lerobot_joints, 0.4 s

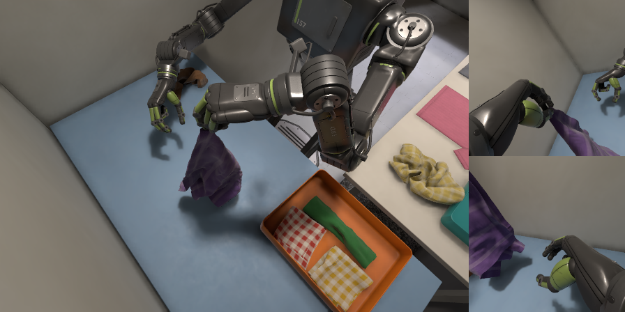R joints 31 32 -29 97 60 -47 32, 564 -91 167, 7 72 -69, 98 8 19, 40, tips 15 20 124, 24 74 125, 6 74 126, -10 40 66, -21 39 60. L joints 63 17 -13 98 55 -92 -5, 571 111 411, 29 -26 -92, -66 64 -39, 0, tips 16 -42 122, 23 -56 124, 6 -54 124, -10 -43 56, -22 -42 51. Torso joints 441. Base. Camera 745 349 830, -34 -32 -88, -76 65 5
{"right_j1.pos": 31.2, "right_j2.pos": 31.7, "right_j3.pos": -28.7, "right_j4.pos": 97.0, "right_j5.pos": 60.3, "right_j6.pos": -47.2, "right_j7.pos": 32.3, "right_grip.pos": 41, "right_thumb_x.pos": 15.2, "right_thumb_y.pos": 19.7, "right_thumb_z.pos": 124.0, "right_index_x.pos": 23.7, "right_index_y.pos": 74.3, "right_index_z.pos": 125.2, "right_middle_x.pos": 6.3, "right_middle_y.pos": 74.4, "right_middle_z.pos": 125.6, "right_ring_x.pos": -9.8, "right_ring_y.pos": 40.4, "right_ring_z.pos": 66.2, "right_little_x.pos": -21.4, "right_little_y.pos": 39.1, "right_little_z.pos": 59.9, "left_j1.pos": 62.8, "left_j2.pos": 17.5, "left_j3.pos": -13.4, "left_j4.pos": 97.8, "left_j5.pos": 54.7, "left_j6.pos": -92.2, "left_j7.pos": -5.1, "left_grip.pos": 0, "left_thumb_x.pos": 16.4, "left_thumb_y.pos": -42.1, "left_thumb_z.pos": 122.4, "left_index_x.pos": 23.2, "left_index_y.pos": -55.7, "left_index_z.pos": 124.1, "left_middle_x.pos": 5.5, "left_middle_y.pos": -53.8, "left_middle_z.pos": 124.1, "left_ring_x.pos": -10.1, "left_ring_y.pos": -43.4, "left_ring_z.pos": 55.6, "left_little_x.pos": -21.9, "left_little_y.pos": -41.5, "left_little_z.pos": 51.0, "t1.pos": 441.0, "forward.pos": 0.0, "left.pos": 0.0, "turn_left.pos": 0.0}

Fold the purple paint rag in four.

{"right_j1.pos": 31.2, "right_j2.pos": 31.7, "right_j3.pos": -28.7, "right_j4.pos": 97.0, "right_j5.pos": 60.3, "right_j6.pos": -47.2, "right_j7.pos": 32.3, "right_grip.pos": 42, "right_thumb_x.pos": 15.3, "right_thumb_y.pos": 19.4, "right_thumb_z.pos": 124.1, "right_index_x.pos": 23.5, "right_index_y.pos": 74.9, "right_index_z.pos": 125.2, "right_middle_x.pos": 6.3, "right_middle_y.pos": 74.6, "right_middle_z.pos": 125.7, "right_ring_x.pos": -9.8, "right_ring_y.pos": 40.4, "right_ring_z.pos": 66.3, "right_little_x.pos": -21.2, "right_little_y.pos": 39.1, "right_little_z.pos": 60.0, "left_j1.pos": 64.6, "left_j2.pos": 18.0, "left_j3.pos": -11.2, "left_j4.pos": 90.3, "left_j5.pos": 65.5, "left_j6.pos": -94.0, "left_j7.pos": -17.0, "left_grip.pos": 0, "left_thumb_x.pos": 17.1, "left_thumb_y.pos": -55.8, "left_thumb_z.pos": 116.5, "left_index_x.pos": 22.4, "left_index_y.pos": -49.1, "left_index_z.pos": 121.6, "left_middle_x.pos": 5.4, "left_middle_y.pos": -47.6, "left_middle_z.pos": 121.2, "left_ring_x.pos": -10.3, "left_ring_y.pos": -43.7, "left_ring_z.pos": 55.3, "left_little_x.pos": -21.5, "left_little_y.pos": -41.3, "left_little_z.pos": 51.5, "t1.pos": 441.0, "forward.pos": 0.0, "left.pos": 0.0, "turn_left.pos": 0.0}
